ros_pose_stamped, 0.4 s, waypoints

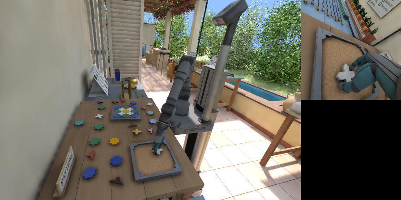R 350 355 24, 0 0 -100, 71 71 0, 27, tips 13 12 105, 13 66 105, 5 36 62. Base. Camera 548 849 561, -24 -87 -43, -97 24 7
pose: {position: {x: 0.3497, y: 0.3553, z: 0.0242}, orientation: {x: 0.382, y: 0.924, z: -0.001, w: 0.001}}
gripper: {position: 0.0266}
thumb: {thumb_x: 0.0126, thumb_y: 0.0123, thumb_z: 0.1046}
index: {index_x: 0.0128, index_y: 0.0664, index_z: 0.1054}
middle: {middle_x: 0.0053, middle_y: 0.0364, middle_z: 0.0619}
base: {forward: 0.0000, left: 0.0000, turn_left: 0.000}

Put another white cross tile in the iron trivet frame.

pose: {position: {x: 0.3641, y: 0.3383, z: 0.0499}, orientation: {x: 0.407, y: 0.913, z: -0.002, w: 0.002}}
gripper: {position: 0.0269}
thumb: {thumb_x: 0.0128, thumb_y: 0.0124, thumb_z: 0.1046}
index: {index_x: 0.0129, index_y: 0.0662, index_z: 0.1054}
middle: {middle_x: 0.0054, middle_y: 0.0365, middle_z: 0.0614}
base: {forward: 0.0000, left: -0.0001, turn_left: -0.001}
